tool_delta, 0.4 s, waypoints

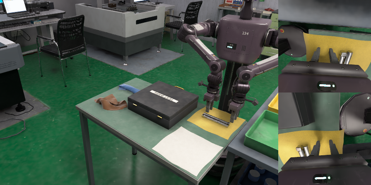R 441 784 1218, 0 100 0, 68 0 74, 31. L 554 784 1114, 0 100 0, -67 0 -74, 30. Base. Camera 797, 1 48 88, 100 -1 0

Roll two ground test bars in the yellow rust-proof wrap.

R500506502500500500500 L500494502500500500501 B500500500
